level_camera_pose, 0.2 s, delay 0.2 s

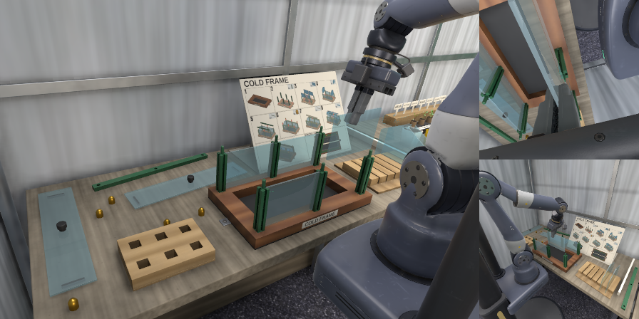R 272 241 701, -25 96 -15, 52 0 -85, 3. Base. Camera 504, 3 46 89, 100 -6 0
R568560425475596485552500415003 B500500500

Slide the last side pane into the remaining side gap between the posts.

R568563425475596485552500415000
